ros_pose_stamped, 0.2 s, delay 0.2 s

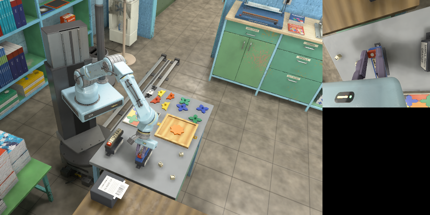R 726 -81 105, 23 -40 -89, -90 -44 -4, 19. Base. Camera 1369 -629 1140, -53 54 -65, 64 76 11
pose: {position: {x: 0.7260, y: -0.0814, z: 0.1045}, orientation: {x: 0.822, y: -0.519, z: 0.208, w: 0.109}}
gripper: {position: 0.0194}
base: {forward: 0.0000, left: 0.0000, turn_left: 0.000}

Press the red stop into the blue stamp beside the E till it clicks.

pose: {position: {x: 0.7240, y: -0.0813, z: 0.0985}, orientation: {x: 0.828, y: -0.509, z: 0.207, w: 0.113}}
gripper: {position: 0.0000}
base: {forward: 0.0000, left: 0.0001, turn_left: 0.000}
